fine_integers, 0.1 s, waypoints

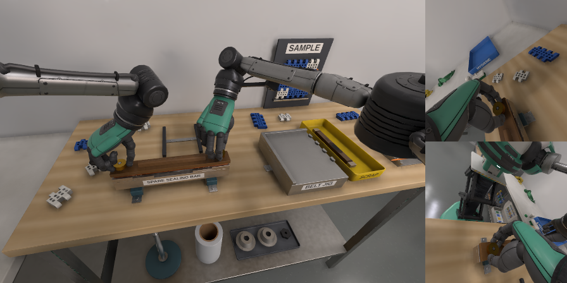R 516 -120 949, -1 -1 -100, -81 59 0, 22, tips 15 27 125, 24 65 126, 6 63 126, -10 40 65, -22 39 59. L 517 131 946, 1 0 -100, 7 -100 0, 24, tips 15 -24 124, 24 -63 126, 6 -62 125, -10 -40 66, -21 -40 59. Base. Head -12 31. Camera 150 -18 1292, 75 -17 -63, -20 -98 3
51631,-12045,94931,14159,-27926,72,2168,1493,2732,12465,2402,6461,12596,591,6340,12585,-954,4000,6520,-2151,3944,5867,51716,13122,94577,31371,1043,118,2375,1493,-2373,12435,2384,-6259,12560,627,-6238,12529,-980,-4041,6581,-2109,-3953,5941,0,0,0,-2019,5488

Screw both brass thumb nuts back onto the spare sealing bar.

51586,-12018,94858,13424,-28283,68,595,1657,4186,12077,2287,5651,12370,587,5763,12325,-956,3996,6366,-2093,3943,5717,51740,12996,94573,31387,288,114,742,1601,-3572,12200,2279,-5788,12387,569,-5730,12297,-980,-4041,6284,-2109,-3953,5743,-4,-11,-2,-1949,5519
